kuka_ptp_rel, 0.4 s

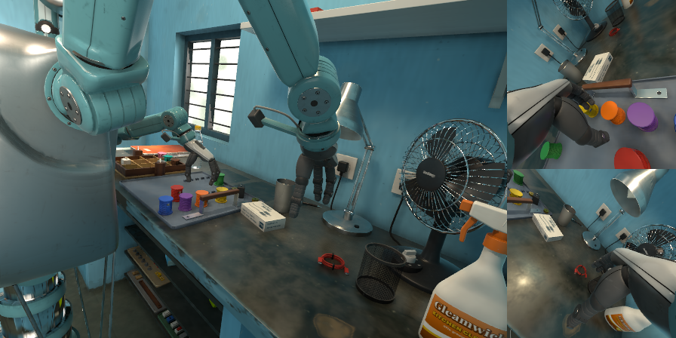R joints 23 147 -57 127 -1 15 118, 302 -500 206, 0 0 -100, 100 0 0, 96, tips 15 -12 123, 21 106 124, 4 106 125. L joints 64 17 -65 104 48 -76 23, 458 -39 89, -1 0 -100, -61 79 1, 60, tips 15 -9 124, 21 -84 125, 4 -84 125. Torso joints 330. Base. Camera -135 -672 376, 79 56 -25, 60 -79 13

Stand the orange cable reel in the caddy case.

R: PTP_REL {A1 -0.01, A2 -0.05, A3 -0.01, A4 -0.06, A5 -0.01, A6 0.02, A7 -0.01}
L: PTP_REL {A1 -1.01, A2 -3.11, A3 -1.88, A4 -1.61, A5 -2.90, A6 0.77, A7 1.28}
L: GRIP(60.8)
